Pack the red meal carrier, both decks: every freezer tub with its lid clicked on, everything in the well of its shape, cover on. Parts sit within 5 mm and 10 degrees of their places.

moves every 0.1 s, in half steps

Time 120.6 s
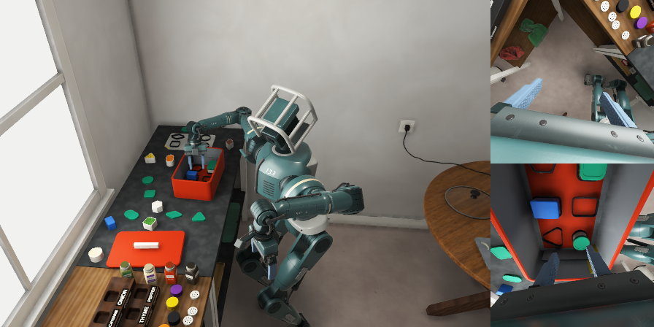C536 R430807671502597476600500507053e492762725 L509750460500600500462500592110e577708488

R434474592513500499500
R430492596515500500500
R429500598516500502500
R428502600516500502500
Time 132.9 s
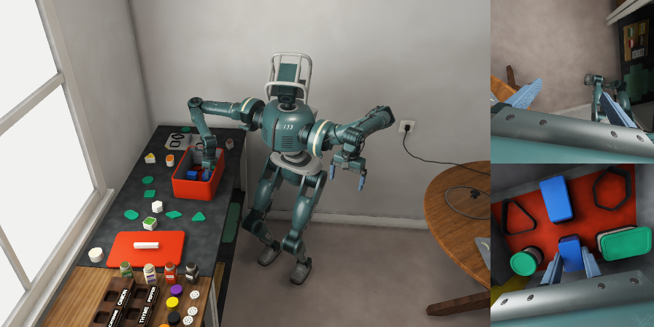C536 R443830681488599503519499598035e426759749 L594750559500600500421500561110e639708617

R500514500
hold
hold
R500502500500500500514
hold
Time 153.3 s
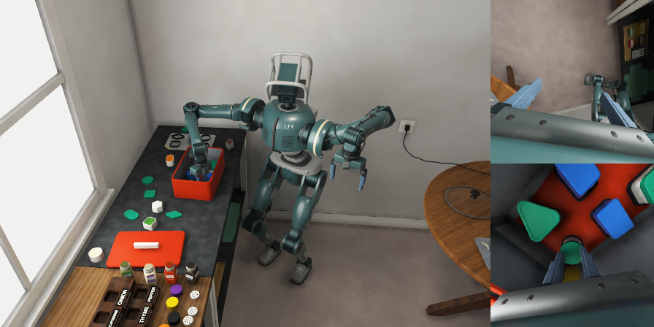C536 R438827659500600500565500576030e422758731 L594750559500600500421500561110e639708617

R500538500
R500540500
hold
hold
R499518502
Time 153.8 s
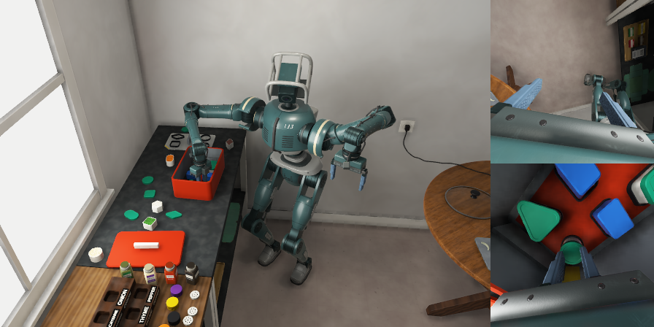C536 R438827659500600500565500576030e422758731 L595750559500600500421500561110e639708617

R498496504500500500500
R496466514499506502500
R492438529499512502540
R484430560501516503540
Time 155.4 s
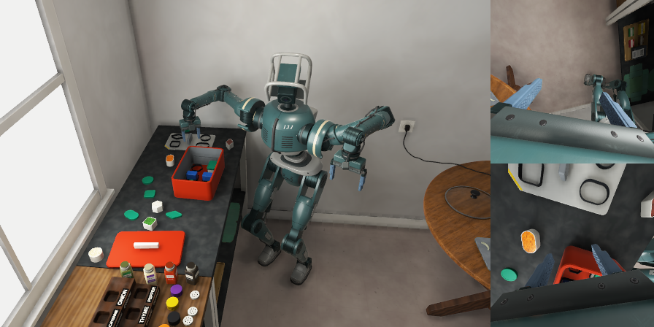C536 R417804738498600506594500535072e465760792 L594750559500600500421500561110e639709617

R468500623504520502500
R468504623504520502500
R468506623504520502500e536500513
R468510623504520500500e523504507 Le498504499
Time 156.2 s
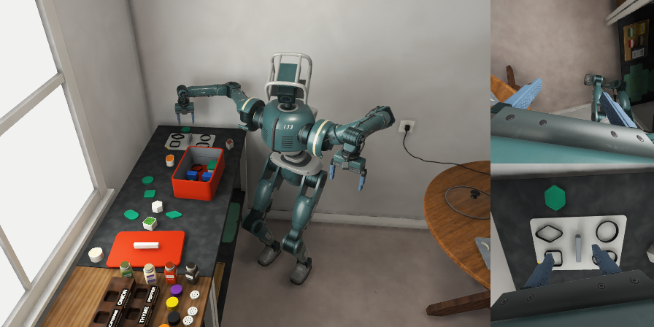C536 R403808792500599510600500505072e477759797 L594750559500600500421500561110e639709617

R468538614504520500500e470506490
R470552604504520500500e460514486
R474564589504518502500
R482566560502514501500
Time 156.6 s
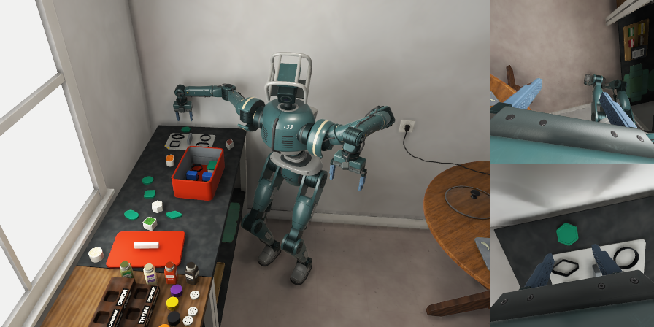C536 R397818815502599512599499490072e469761794 L594750559500600500421500561110e639708617

R490558530502512501500
R492536508
R496512500
hold
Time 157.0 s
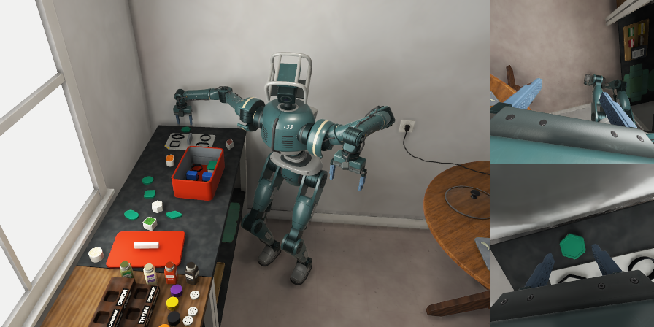C536 R396826819503599512599499485072e466763792 L594750559500600500421500561110e639708617

hold
hold
hold
R500532500500502500500
R502560501
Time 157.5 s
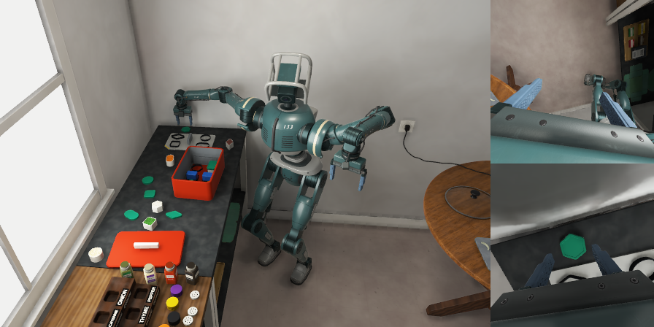C536 R396829819502599513599500484072e466764792 L594750559500600500421500561110e639708617

R502556501
R500536500500500500460e498522495
R501518498500500500460e499514497
R500508500500500500460
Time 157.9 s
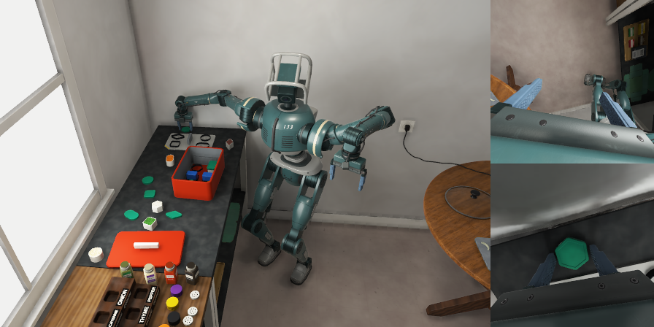C536 R396838819503599512599499484060e465768791 L594750559500600500421500561110e639709617

R499504502500500500460
R500502500500500500490
R500502500500500500490
R500502500500500500490
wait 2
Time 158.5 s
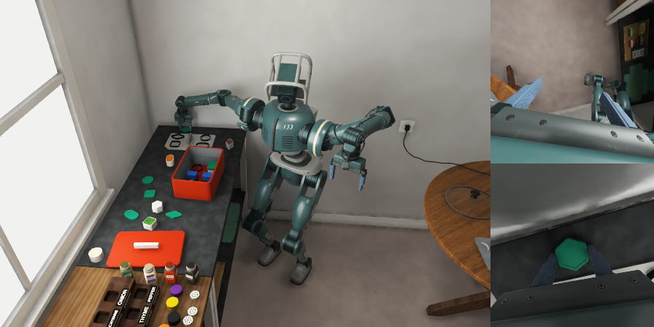C536 R396838819503599513599499484055e464768791 L594750559500600500421500561110e639708617

R499470482500494500500
R497440460500486500500
R493432428500480500500e519474512
R490440400500476500500e512486507
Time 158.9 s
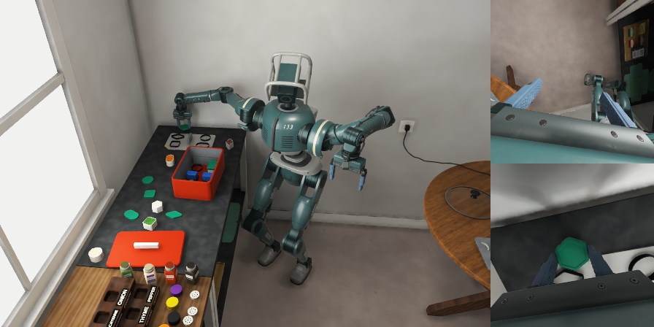C536 R395828811501599513600500493055e468764793 L594750559500600500421500561110e639709617

R488454382500476500500e499488502
R491464377501476498500e491492496
R490472372499476497500
R488478372498476499500
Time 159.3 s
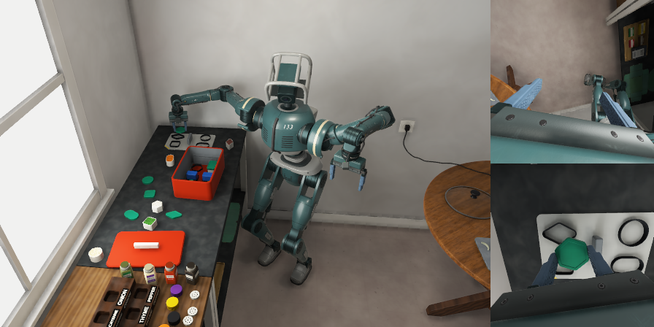C536 R393819784499599514599499512055e466761793 L594750559500600500421500561110e639708617

R488484372498474499500
R488486372500474500500e454500474
R488488372500476500500e447504467
R488488372498476499500e444496464
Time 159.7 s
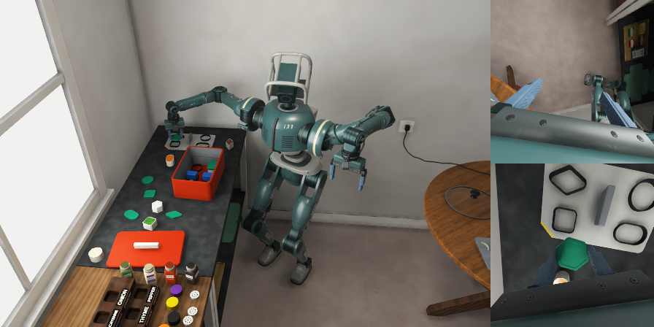C536 R390816756497599513595499530055e456761787 L594750559500600500421500561110e639708617

R488490372498474499500e440490456
R488494372500474500500e436494445
R487494371500476500500
R487496371500476500500
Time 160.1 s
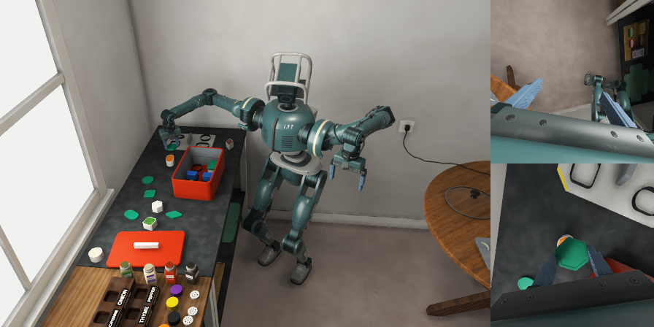C536 R388815728495599512588499548055e442758775 L594750559500600500421500561110e639708617

R488496372498476499500
R489496370497476501500
R489498370499476502500
R488498372500474500500
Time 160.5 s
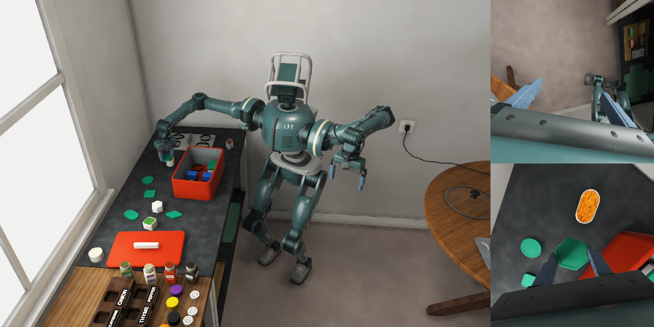C536 R386814699493599511578499563055e429756756 L594750559500600500421500561110e639708617

R488500372500474500500
R488500372499476502500
R489500370497476501500e477492384
R489500370498474499500e486492382
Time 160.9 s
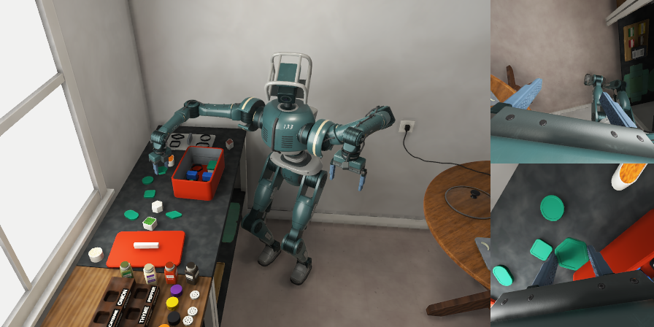C536 R383815671491599509564499577055e422755732 L594750559500600500421500561110e639709617

R487502371499474502500e497494373
R488506372499476502500e508504371
R490504379499476502500e520506370
R490508388500478500500e536508368
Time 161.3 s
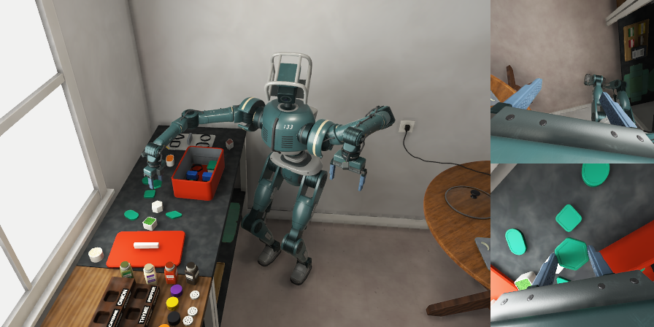C536 R381815643490599507549498587055e424755703 L594750559500600500421500561110e639708617

R491514407499482502500
R492520430499486502500
R494514463499492502500
hold
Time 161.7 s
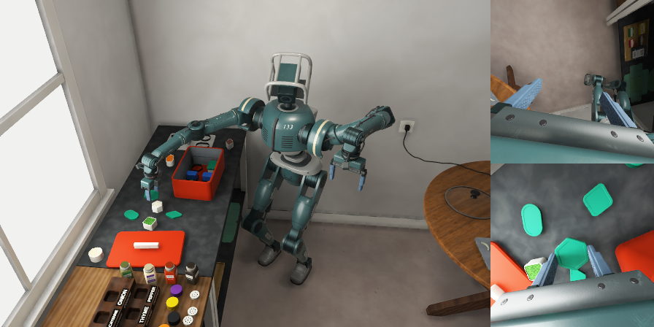C536 R380818627489599506539499592055e433759682 L594750559500600500421500561110e639708617

R497500501
hold
R500502500
R512518496501500498500
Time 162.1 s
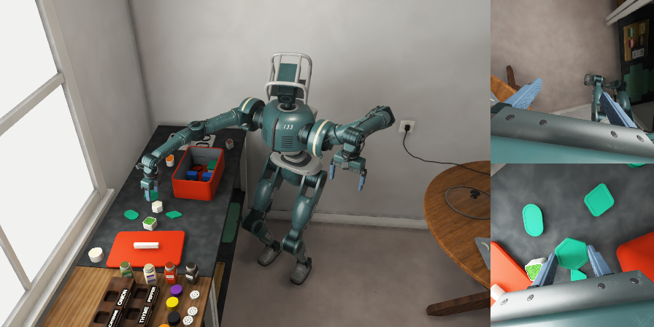C536 R379819627488599506539499592055e433759682 L594750559500600500421500561110e639708617

R525540491499500497500
R521548491
R508542497
R502530501
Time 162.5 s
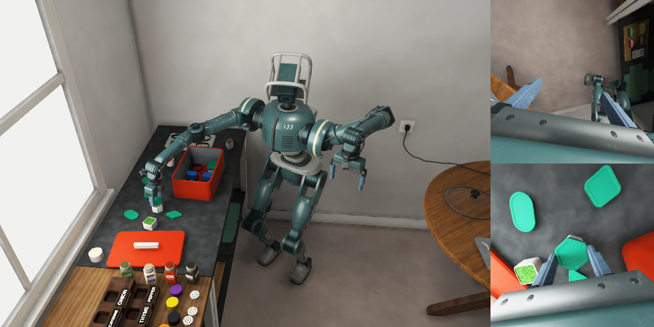C536 R383827626490599505539499592055e433763683 L594750559500600500421500561110e639709617

R500522500
R500514500
R500512500
hold
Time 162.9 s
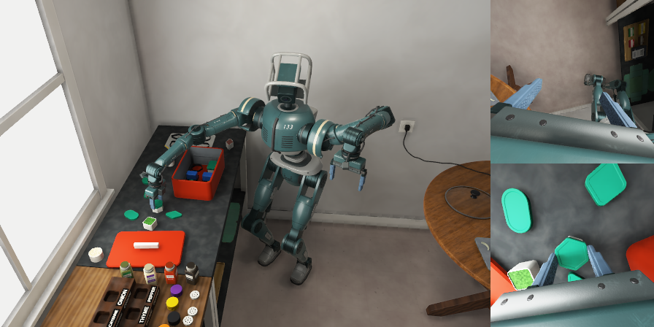C536 R383831626490599505539499592055e433765682 L594750559500600500421500561110e639709617

hold
hold
R500508500
R500514500
R500520500
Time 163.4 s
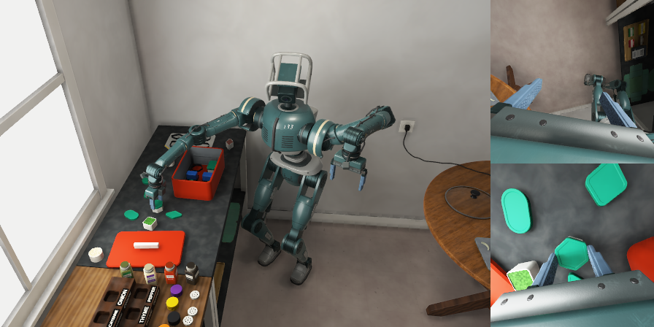C536 R383831626489599505539499592055e434765682 L594750559500600500421500561110e639708617

R500524500
hold
hold
R500510500
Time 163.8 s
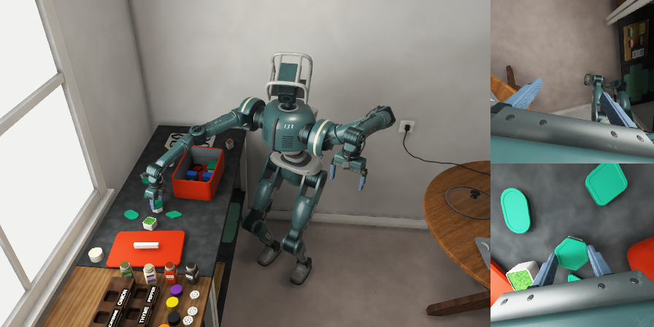C536 R383832626489599505539499592055e434765681 L594750559500600500421500561110e639708617

R500494500
R502464501500498500500
R503428503500496500500
R506402511500494500500
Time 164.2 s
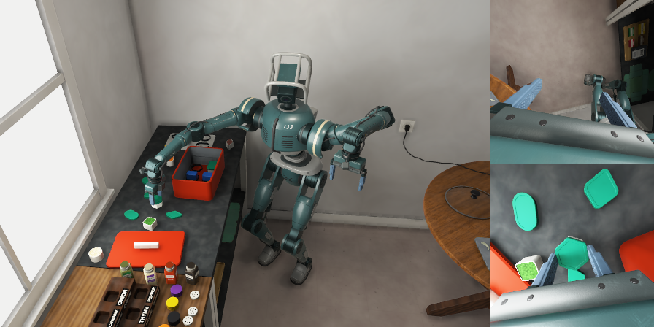C536 R384821626489599505537499593055e432761685 L594750559500600500421500561110e639709617

R509390519500494500500
R516388535500494500500
R526396552501494498500
R536422574501494498500
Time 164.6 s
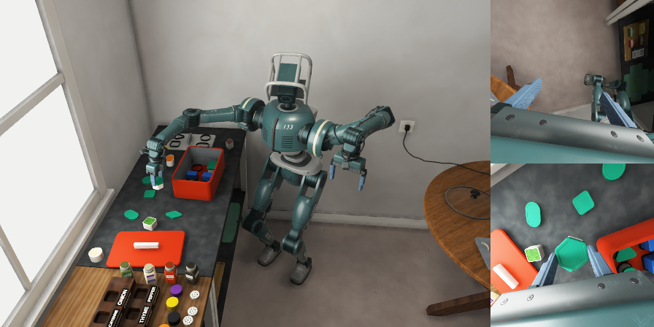C536 R388798635488599504533500595055e426749698 L594750559500600500421500561110e639708617

R547450591501494498500
R552476604501494498500
R555494607501494498500
R556502610501494498500
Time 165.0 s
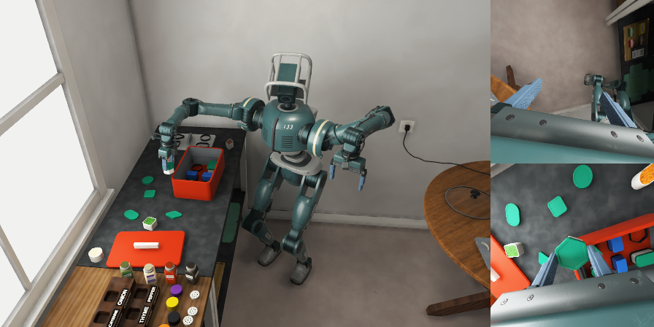C536 R399794658488599504528500596055e422748725 L594750559500600500421500561110e639709617

R556502610501494498500
R556502610501494498500
R555500607501494498500
R555500607501494498500
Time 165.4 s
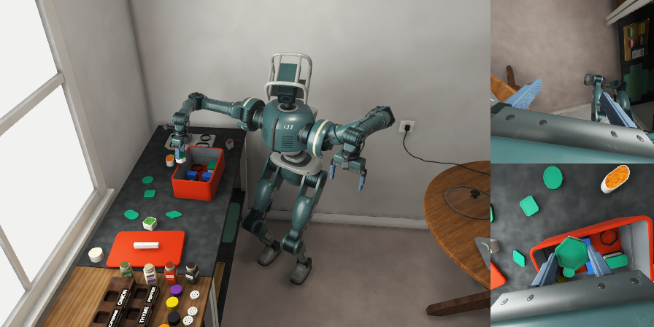C536 R411793681488599503523500597055e427752750 L594750559500600500421500561110e639709617

R555502607501494498500
R554506605501494498500
R549510596503494499500
R538518574e556528564
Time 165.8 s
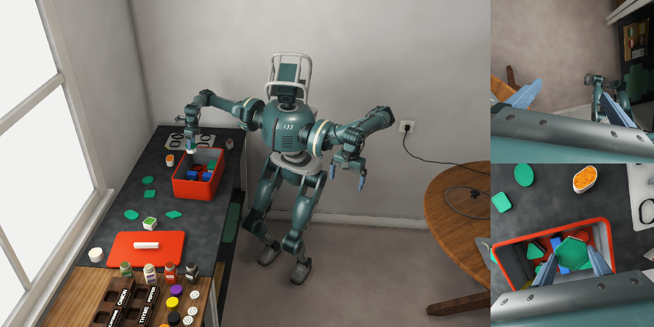C536 R422795703488599503519500598055e439757771 L594750559500600500421500561110e639709617

R527522550501496498500e542522546
R513516525e524514521
hold
R499500502
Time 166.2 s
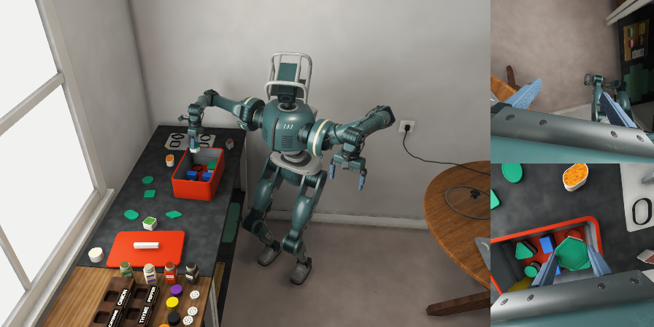C536 R425797707489599502518500598055e445761778 L594750559500600500421500561110e639708617

hold
R500500500
hold
R500512500
R502546501502502501500
